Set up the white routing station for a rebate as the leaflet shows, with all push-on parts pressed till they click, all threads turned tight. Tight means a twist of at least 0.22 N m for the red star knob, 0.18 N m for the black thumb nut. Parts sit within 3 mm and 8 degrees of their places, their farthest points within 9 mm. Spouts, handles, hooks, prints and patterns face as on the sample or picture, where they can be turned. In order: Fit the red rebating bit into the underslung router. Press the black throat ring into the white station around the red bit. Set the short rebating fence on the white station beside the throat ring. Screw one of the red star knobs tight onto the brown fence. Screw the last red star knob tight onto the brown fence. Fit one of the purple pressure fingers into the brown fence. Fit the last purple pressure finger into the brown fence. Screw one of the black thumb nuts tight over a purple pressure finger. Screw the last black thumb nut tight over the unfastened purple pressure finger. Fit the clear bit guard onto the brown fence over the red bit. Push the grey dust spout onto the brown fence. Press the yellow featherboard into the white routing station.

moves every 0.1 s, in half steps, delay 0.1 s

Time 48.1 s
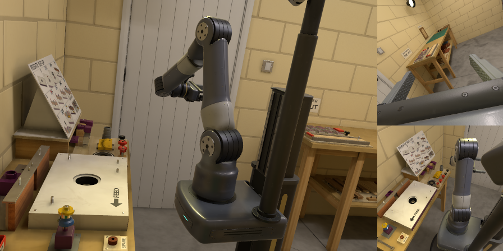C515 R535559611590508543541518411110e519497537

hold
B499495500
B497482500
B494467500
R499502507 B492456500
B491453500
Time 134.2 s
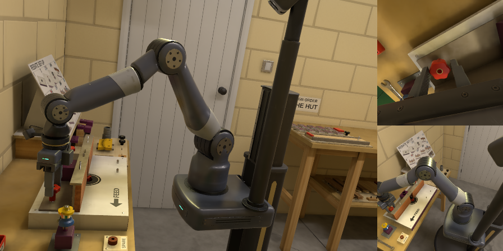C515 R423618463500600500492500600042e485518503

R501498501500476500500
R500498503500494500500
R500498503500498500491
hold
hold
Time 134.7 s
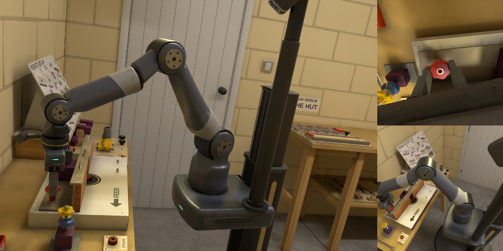C515 R423618462500600500463500593035e485519503

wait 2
R500498503500524500500
R500498503500552500500
R500498503500580500500
R500498503500602500500
R500498503499612501500
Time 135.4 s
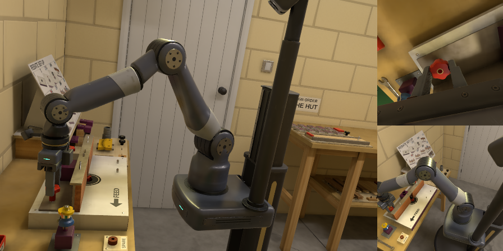C515 R423618462500600500507500600035e485519503

R500498503499612501500
R500498503499614501500
R500498503499614501500
R500498503499612501500
R500498503499614501500
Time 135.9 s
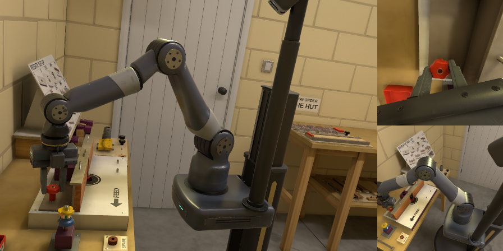C515 R423618462500600500590500544035e485519503

R500498503499612501500
R500498503499612501500
R500498503500612503500
R500498503500614503500
R501498504500612503500
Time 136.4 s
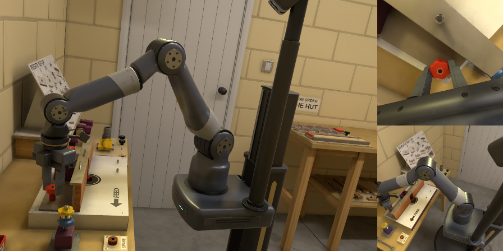C515 R423618462501600500583500444035e485519503

R501498504501612501500
R501498504501612501500
R501498504501612501500
R501498504500610500500
R501498504500614500500
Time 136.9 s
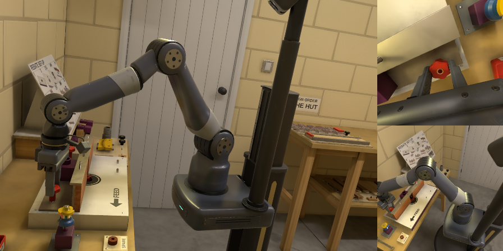C515 R423618462500600500494500400035e485519503

R500498503501614501500
R501498501500612500500
R501498501500612500500
R501498501500612500500
R500498503500612500500
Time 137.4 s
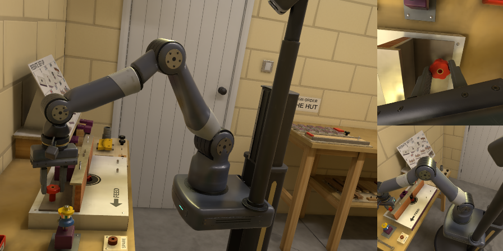C515 R423618462500600500410500456035e485519503

R500498503500612500500
R500498503500612500500
R500498503500608500500
R501498501500590500500
R501498501500564500510
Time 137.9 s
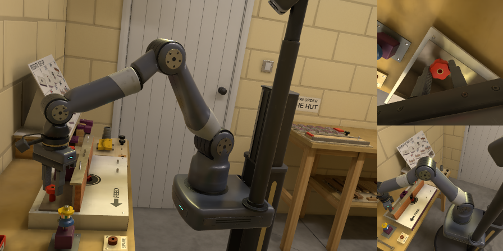C515 R423618462500600500415500553035e485519503

R500498503500536500507
hold
hold
hold
hold
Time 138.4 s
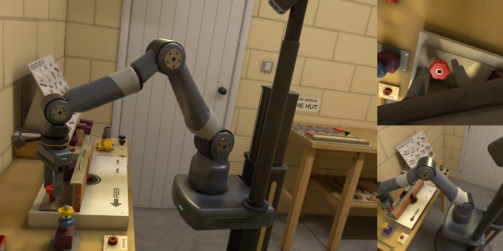C515 R423618463500600500429500571045e485519503

hold
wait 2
R501498501500454500500
R501498501500408500500
R501498501500390500500
R503498503500388500500
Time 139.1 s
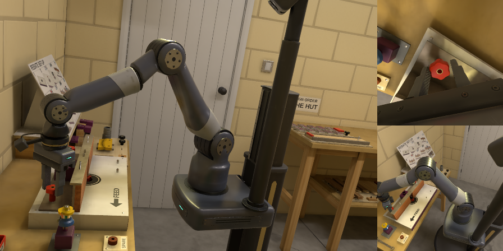C515 R423618462500600500406500534042e485519503

R503498503500386500500
R501498501500388500500
R501498501500388500500
R501498501500388500500
R500498503500388500500
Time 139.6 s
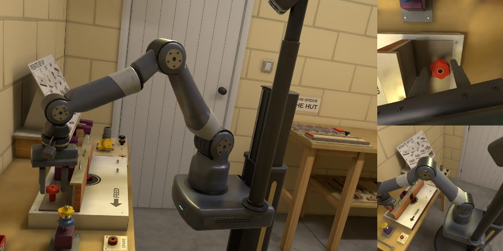C515 R423618462500600500417500444042e485518503

R500498503500388500500
R501500501500388500500
R501500501501388499500
R501498501501388499500
R501498501500388500500
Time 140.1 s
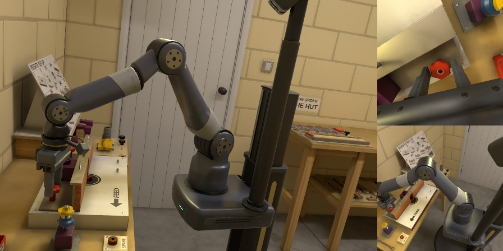C515 R423618463500600500507500400042e485519503

R501498501500388500500
R501498501500388500500
R500498503500388500500
R501498504500388500500
R501498501500388500500
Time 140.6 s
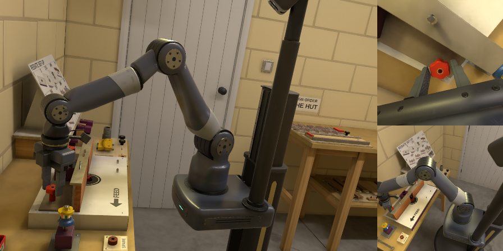C515 R423618462500600500590500457042e485519503

R501498501500388500500
R501500501500388500500
R501500501500388500500
R501498501500390500500
R501498501500388500500
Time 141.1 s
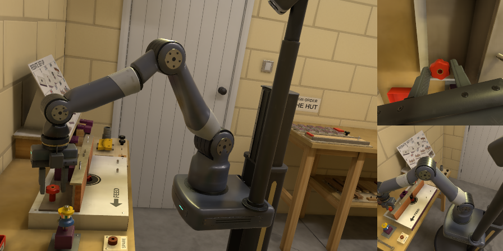C515 R423618462500600500583500556042e485519503

R500498503500388500500
R500498503500388500500
R503498503500388500500
R503498503500396500488
R501498501499434501500
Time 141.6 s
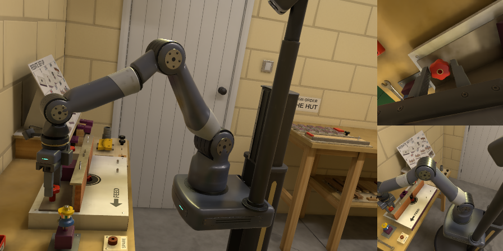C515 R423618463500600500493500600042e485519503

R501498501499476501500
R500498503
R500498503500500500491
hold
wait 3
R500498503500524500500
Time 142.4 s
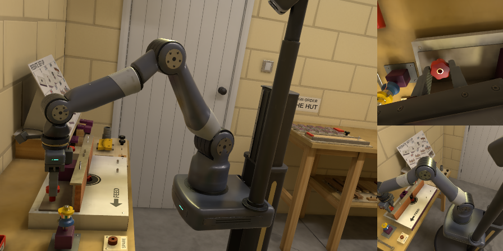C515 R423618462500600500464500593035e485518503

R500498503500550500500
R500498503500578500500
R500498503500600500500
R500498503500612500500
R500498503500616500500
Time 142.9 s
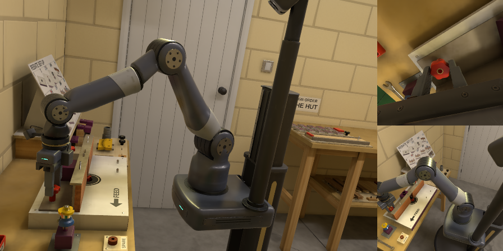C515 R423618462500600500516500599035e485519503

R500498503500612500500
R500498503500612500500
R500498503499614501500
R500500503499614501500
R500500503499614501500
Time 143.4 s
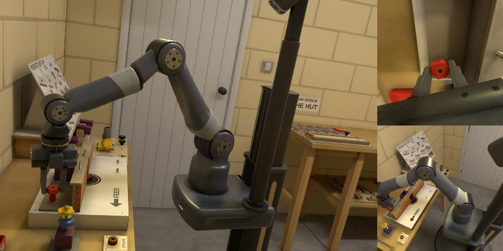C515 R423618462500600500594500535035e485519503

R501500504499614501500
R501500504499612501500
R501500504500614500500
R501500504500612500500
R501500504500612500500
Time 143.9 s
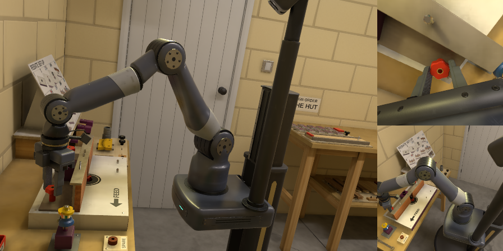C515 R423618462500600500569500428035e485519503

R501500504500612500500
R501500504500614500500
R501500504500614500500
R503500503500612500500
R503500503500612500500
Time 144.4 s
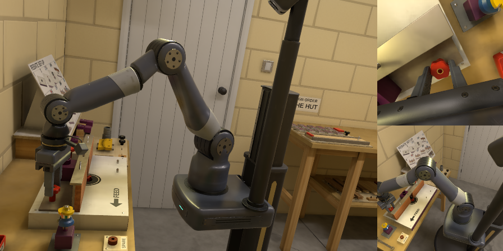C515 R423618462500600500483500401035e485519503

R503500503500612500500
R501500501500612500500
R501500501500612500500
R500500503500612500500
R500500503500614500500
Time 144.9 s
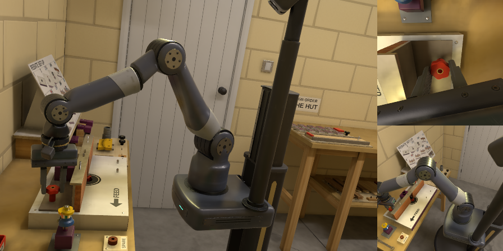C515 R423618462500600500406500465035e485519503

R500500503500612500500
R501500501500608500500
R501500501500590500500
R501500501500566500510
R500500503500534500507
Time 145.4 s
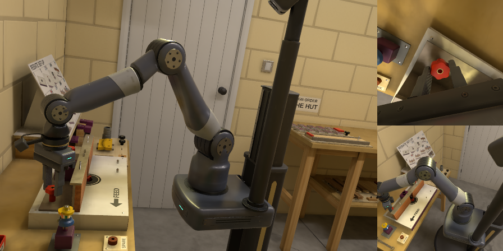C515 R423618462500600500419500559035e485519503

hold
R501498501500502500500
hold
hold
hold
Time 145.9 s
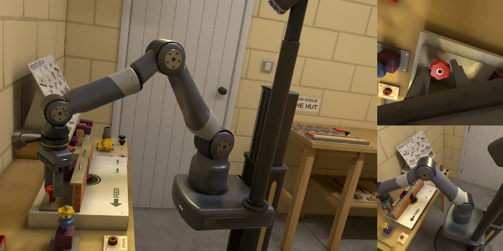C515 R423619462500600500429500571042e485519503

R500498503500474500500
R500498503500446500500
R501498501500420500500
R501498501500400500500
R501498501500390500500
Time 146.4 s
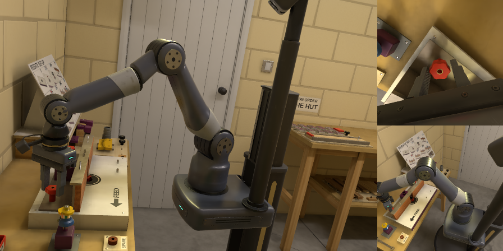C515 R423618462500600500405500532042e485519503

R501498501500388500500
R503498503500386500500
R503498503500388500500
R500498503500388500500
R500498503500388500500
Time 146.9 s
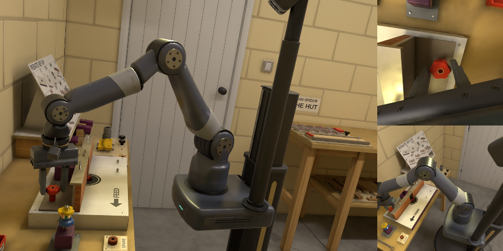C515 R423618463500600500424500435042e485519503

R501498501500388500500
R501498501500388500500
R501500501500386500500
R501500501501388499500
R501498501501390499500
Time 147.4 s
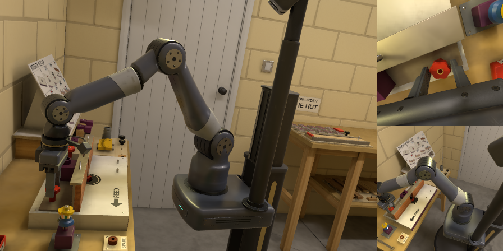C515 R423619463500600500529500404042e485519503

R501498501500388500500
R500498503500388500500
R500498503500388500500
R501498501500388500500
R503498503500388500500
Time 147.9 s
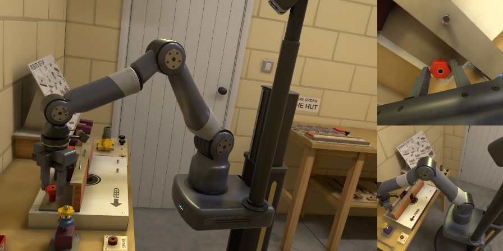C515 R423618463500600500594500467042e485519503

R501498501500386500500
R501498501500388500500
R501500501500388500500
R501498501500390500500
R500498503500388500500
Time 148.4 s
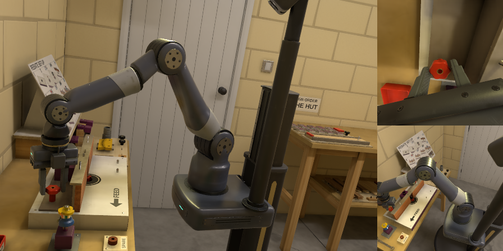C515 R423619462500600500575500566042e485519503

R500498503500392500500
R501500501500410500500
R501498501500434500488
R503498503500462500500
hold
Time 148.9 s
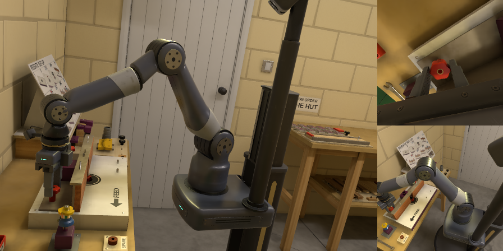C515 R423618462500600500503500600035e485519503

hold
R503498503500500500492
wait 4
R503498503499532501500
R503498503499568501500
R503500503500592500500
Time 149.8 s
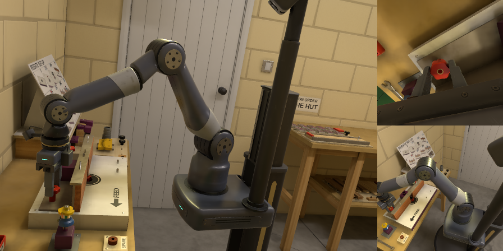C515 R423618462500600500510500599034e485519503

R501500501500606500500
R501500501500612500500
R501500501499614501500
R501500501499612501500
R501500501499612501500
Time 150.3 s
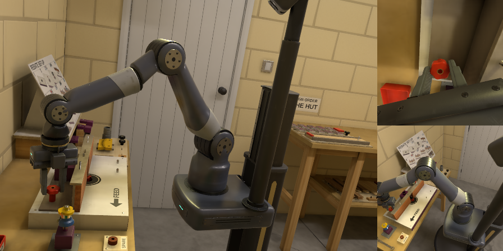C515 R423618462500600500587500549034e485519503

R501500501499612501500
R501500501499612501500
R500500503499612501500
R500500503499614501500
R500500503500612500500
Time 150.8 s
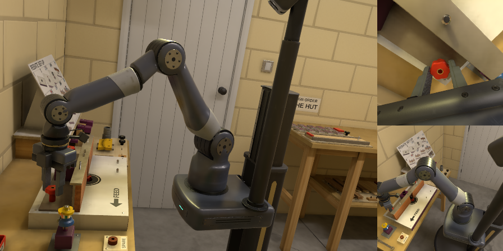C515 R423619462500600500586500449034e485519503

R500500503500612500500
R500500503501612501500
R500500503501612501500
R500500503500612500500
R500500503500612500500
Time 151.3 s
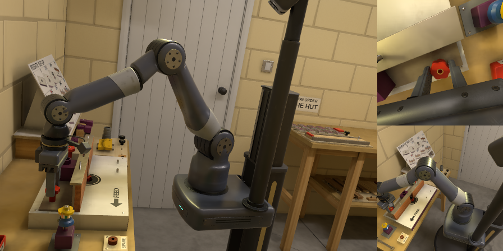C515 R423619462500600500488500401034e485519503

R500500503500614500500
R500500503500612500500
R500500503500612500500
R500500503500612500500
R500500503500612500500
